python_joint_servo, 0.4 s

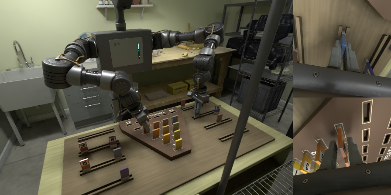R joints 88 23 -103 100 -56 0 78, 515 -66 74, 2 37 -93, -100 4 0, 22. L joints 103 33 -126 105 -59 3 -115, 508 276 67, 0 0 -100, -100 7 0, 7. Torso joints 852. Base. Camera 1085 -324 571, -80 38 -46, 44 90 -4
right.servo_j([1.535, 0.409, -1.795, 1.742, -0.974, 0.002, 1.357])
right.gripper.move(0.022)
left.servo_j([1.793, 0.578, -2.206, 1.824, -1.034, 0.057, -2.005])
left.gripper.move(0.007)
torso.move(0.852)
base.move(0.000, 0.000, 0.000)

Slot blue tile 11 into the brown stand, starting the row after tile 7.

right.servo_j([1.588, 0.421, -1.765, 1.778, -1.018, 0.037, 1.396])
left.servo_j([1.841, 0.585, -2.176, 1.857, -1.080, 0.092, -1.894])
left.gripper.move(0.004)
